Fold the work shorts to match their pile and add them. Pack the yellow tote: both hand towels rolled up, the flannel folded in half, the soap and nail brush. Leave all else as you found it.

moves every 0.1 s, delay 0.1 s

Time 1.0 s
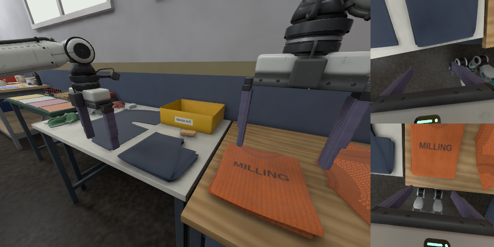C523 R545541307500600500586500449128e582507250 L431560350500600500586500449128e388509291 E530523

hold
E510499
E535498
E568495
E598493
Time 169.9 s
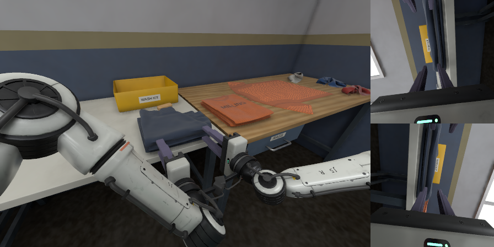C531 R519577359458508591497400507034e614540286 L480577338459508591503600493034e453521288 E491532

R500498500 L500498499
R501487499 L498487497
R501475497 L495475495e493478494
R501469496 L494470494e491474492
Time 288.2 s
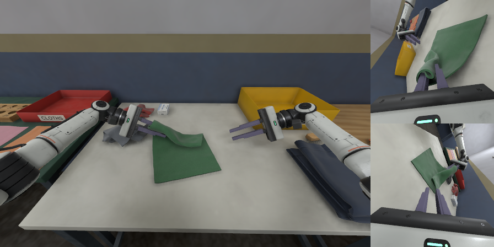C535 R549595361411545507466424556025e603565282 L480597367589545503465573441019e408563291 E500536

R492500490495505493503 L497503502493491509504
R491500490495505493500e515495490 L496504502492490509500
R491500491496505492504 L495504502492490509500
R492499491496505492500 L496503502493491509500
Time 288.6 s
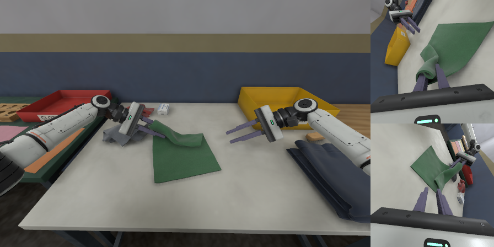C535 R545595356417555510463433564032e610565276 L479598368581558510466560428023e403560289 E500536

R492499491496505492503 L496503502493491509504
R492500491495505492500 L496503501492491509500
R492499491495505493503 L495503501492490509500e498485501
R492500490496505493500 L495503501493490509500e500483504
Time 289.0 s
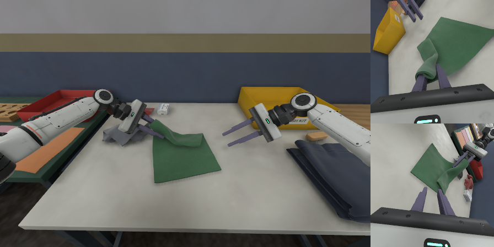C535 R541595352426566512461442572038e614562274 L477599369571569513469547417027e401555290 E500536

R493500490496505492503 L495502500493491509503
R493500490495505492500 L495502500492491509500
R492499491495504492504 L495502500492491509500
R492499491496504492500 L495502499492491509500
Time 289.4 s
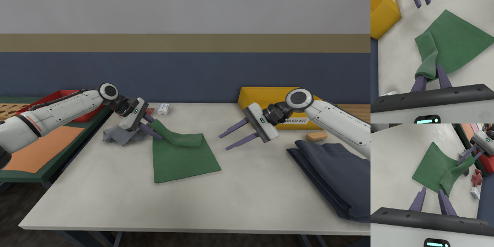C535 R538595348435575513460452578045e615559273 L475601369558580514476533409030e402548291 E500536

R492499490496505492503 L495502499493490509504
R492500490495505492500 L494501499493490509500
R492499490495505492503 L494500499492491509500
R492500490495505492500 L494501499492491509500
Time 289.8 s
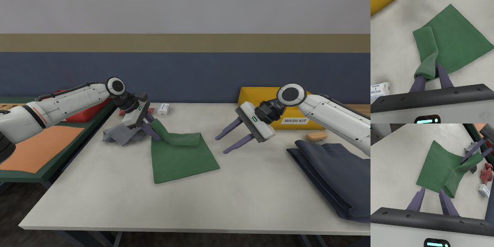C535 R534595344445583512461462584051e614555276 L473601368545588512487520403034e406544294 E500536

R492499490496505492503 L495500498492491509504
R493499490496505492500 L495500498493491509500
R493499490495505492504 L495499498493490509500
R492499489495504492500 L494499497492490509500
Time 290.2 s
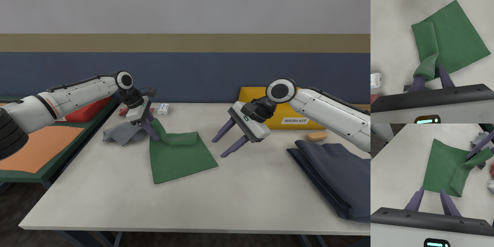C535 R531594340457590510464473589058e611552279 L470601368532595507499508400038e412539296 E500536

R492499490496504492503 L495497497493491509507
R492499490496505492500 L497485498496495506500
R492499489495505492503 L499472499498499502505
R492498489495505492500e487490510 L499466500
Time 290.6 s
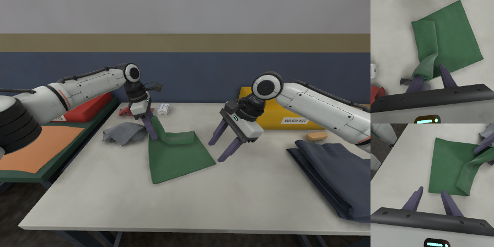C535 R527594335468595506468483593064e606549284 L468597367521598502509500400050e420535298 E500536

R493498490495505492503e486490510 L500466500500500500505
R493498489495505492500e485489510 L501466500
R492498489496505493503e484490510 L500466500500500500505
R492498490496505492500e483493509 L500466500e510481498
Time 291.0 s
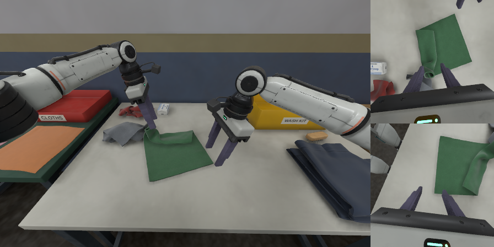C535 R524593330480598501474494596070e599544289 L468582367522598502509500400060e422528298 E500536

R493499490496505493500 L501468500
R496499494497503495500 L500480500
hold
hold
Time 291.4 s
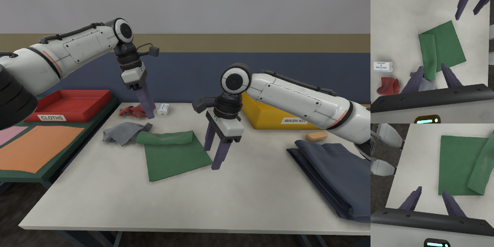C535 R522592327489599497480500598070e593542292 L468571367522598502509500400060e426522298 E500536

hold
hold
R498503504500499500500 L503509488500498501505
R496505508500498500504 L506519475500496502504
R494506509500497499500 L507523469499495503500
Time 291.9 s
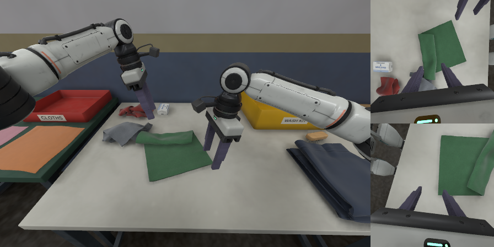C535 R521593328489599497479500598070e592542293 L469573365521598502510500400060e423522297 E500536

R495506509501497499500 L507522468499494503503e475503493
R496506510501497499500 L507522469499494503500e480501493
R495505510501497499500 L507522469498495502503
R495505509500497499500 L507522469498495502500
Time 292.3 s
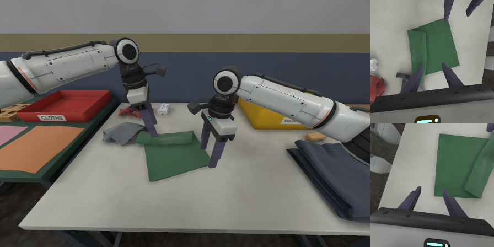C535 R519596332490599497475500597074e588543294 L472582351516599504518501402065e411524294 E500536

R496506510500498500500 L507522469499495503500
R495506509501498500500 L507522469499495503500
R495506509501497499503 L507522470498495503504
R495506510501497499500 L507522470498494503500
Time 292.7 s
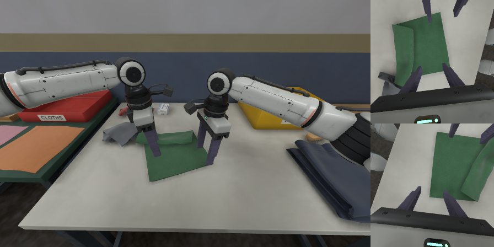C535 R517598336491600497471500596074e584543296 L475592338511599504526501403068e406527292 E500536

R496507509500498499500 L507522471499495502500e499502500
R497512505 L504521482499497501500
R499518502501499500503 L501521494
R500522501501500500495 L500522500
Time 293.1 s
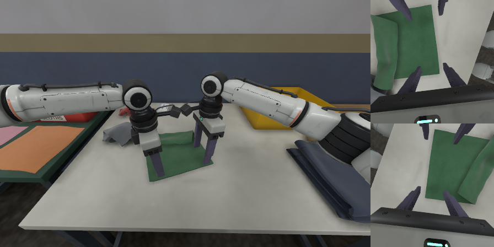C535 R516602340493600497468501595077e580544297 L477602327508600503533500406072e405528292 E500536

R500521500 L500521501
R500516500 L500515500
R500510500500500500505 L500510500
R500507500 L500508500
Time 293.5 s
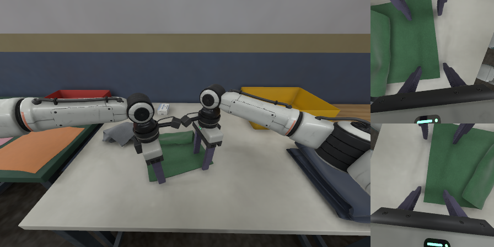C535 R515610340493600497468500595072e580549296 L477610327508600502533500406072e405533293 E500536

R500507500 L500507500
R500505500 L500506500
hold
hold
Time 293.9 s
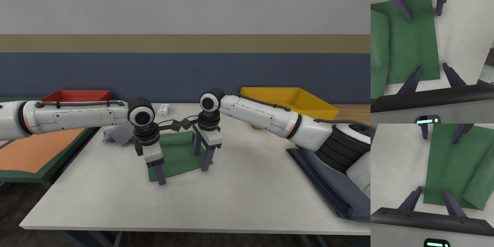C535 R515612340493600498468499595071e580550297 L477612327507600503533501406072e405534294 E500536

hold
hold
R500504500500499501494 L500505499500500500493
R500504500501499501487 L500505499501500500486
